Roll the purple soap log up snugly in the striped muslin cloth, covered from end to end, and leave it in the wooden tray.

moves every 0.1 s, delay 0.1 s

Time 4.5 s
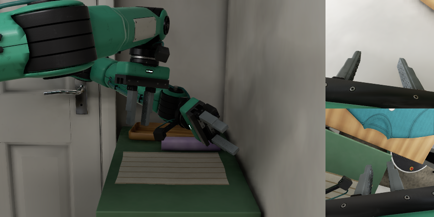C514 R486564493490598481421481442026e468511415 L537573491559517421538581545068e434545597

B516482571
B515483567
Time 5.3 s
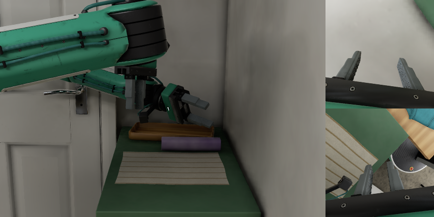C514 R482564523497598479443481420026e487511441 L532573537580517442523581555068e403545606

hold
hold
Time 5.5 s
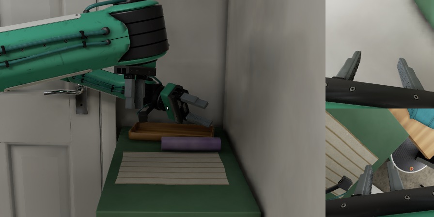C514 R482564523497598479443481420026e487511441 L531573537580516442523581554068e403545606

hold
R509506498498501490500 L511505509494490509500
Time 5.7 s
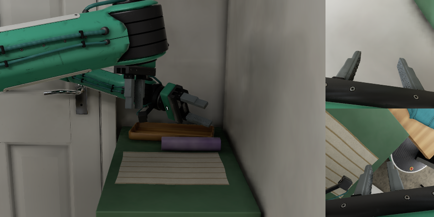C514 R482564523497598479443481420026e487511441 L531573537580516442523581555068e403545606

R518512496496502481500 L521511520488479517500
R522513495496501477500 L520511526486475519500
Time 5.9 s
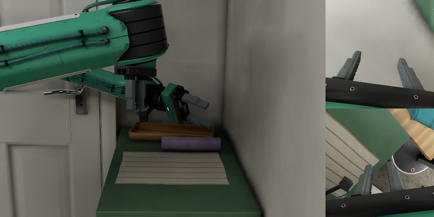C514 R485566523506597477440485421026e486509442 L535575540584521450510586551068e406541605

R524513494497499477500 L513511528486476520500
R525512494497496478500 L505508529486477520500
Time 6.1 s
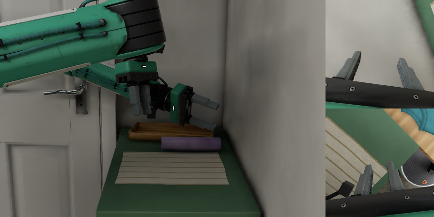C514 R490569522523594474438494422026e485507443 L539578546588529463488590541068e409533604

R525512494497494479500 L500507530486477519500
R524512493497492481500 L497507527487479518500
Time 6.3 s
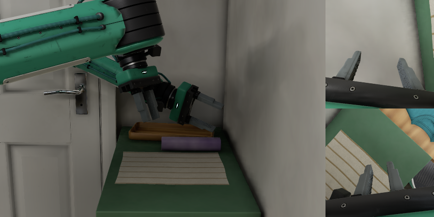C514 R496572521539588473440502420026e484506444 L540580553589539475468591527068e411524603

R523511493498491484500 L496506524488480516500
R522510493498490487500 L497505521489481515500
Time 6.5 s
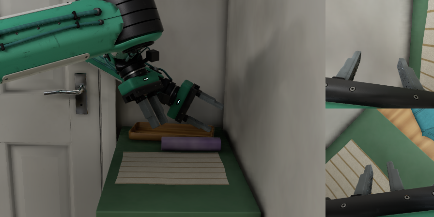C514 R501575520552581474446508416026e484505444 L539582559586548484453588512068e413516601

R521509493497489488500 L497505519489482514500e510476488
R521509492497488490500 L496503518490482512500e507491493
